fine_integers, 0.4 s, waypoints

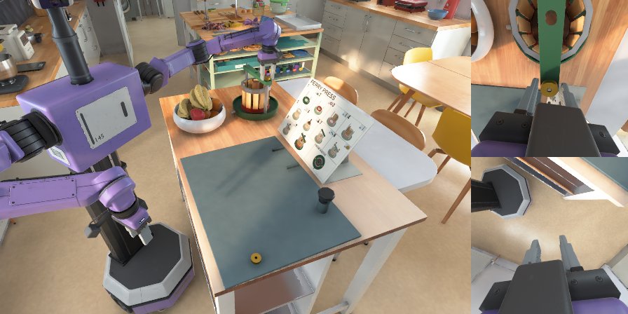R 441 -213 1033, 0 8 -100, 100 0 0, 38. L 380 715 1142, 0 0 -100, 68 73 0, 41. Base. Camera 899 -448 1674, -40 66 -64, 86 51 -1
44059,-21278,103307,-21854,-21792,-904,3800,37996,71455,114242,-11510,-29227,-20,4113,0,0,0

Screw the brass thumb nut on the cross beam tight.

44053,-21286,103308,-21853,-21791,-904,3800,38012,71464,114243,-11509,-29227,-17,0,-2,-1,0
